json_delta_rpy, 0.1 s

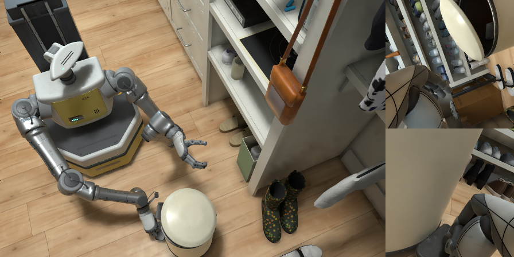R 700 141 53, 25 21 -95, 96 -18 21, 0, tips 23 48 87, 18 54 135, 6 47 80, -11 43 72. L 592 432 520, 41 84 -34, -90 44 0, 87, tips 10 1 134, 25 -102 136, 7 -102 136, -11 -103 131. Camera 1142 171 1823, -46 18 -87, 39 92 -1

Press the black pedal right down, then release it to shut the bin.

{"right": {"position": {"x": 0.0, "y": 0.0, "z": 0.5}}}
